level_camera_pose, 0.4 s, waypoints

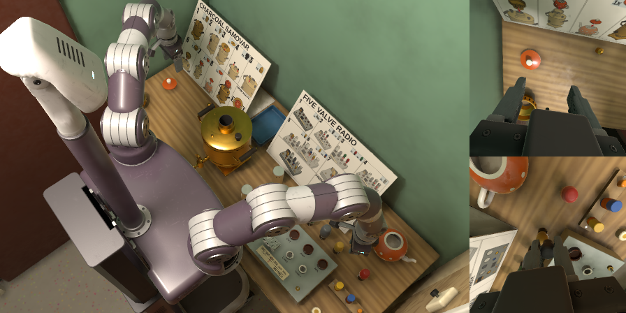R 350 1346 390, 1 100 0, -20 0 -98, 20. L -253 1299 1090, 0 100 1, 62 0 -78, 66. Base. Camera 1483, -1 88 47, 100 2 0
R587836348501600500480500402020 L437825522500600501562500422066 B500500500

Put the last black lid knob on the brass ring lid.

R575817359499600500528500404001 L437825523
